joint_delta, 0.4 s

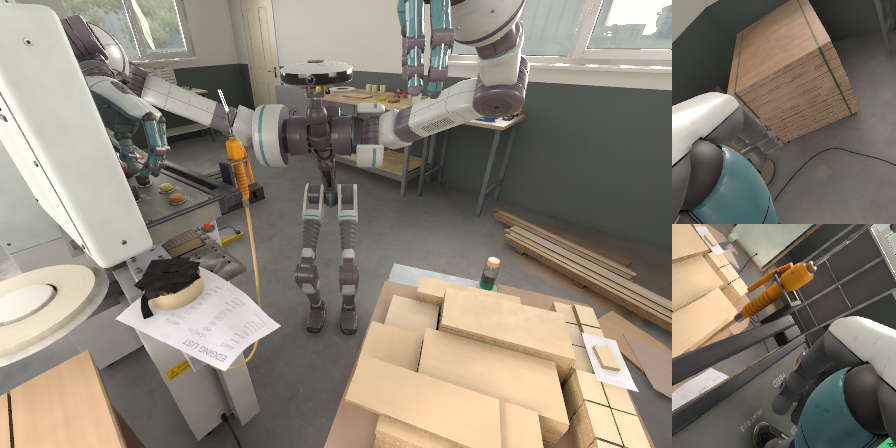R joints 3 123 52 98 137 -63 -56, 706 -289 1245, 33 -6 -94, 18 98 0, 24, tips 21 36 153, 30 80 155, 6 80 154. L joints 156 41 -74 81 -96 102 -141, 761 236 1409, 0 0 -100, -100 0 0, 119, tips 21 14 152, 30 -130 154, 6 -130 154. Torso joints 330. Base. Camera 1265 162 1461, -85 -8 -52, -8 100 -3

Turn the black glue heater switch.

R490493500508500505484499t500500500i500500500 B500500500
